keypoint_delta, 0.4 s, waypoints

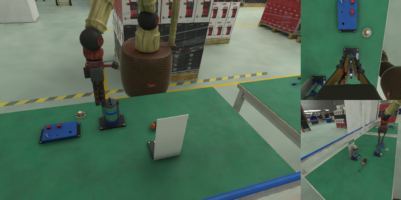R -207 527 690, 0 100 0, -32 0 95, 13. Base. Camera 677, 3 60 80, 100 -4 0

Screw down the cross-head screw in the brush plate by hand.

R505500496521500524478500477
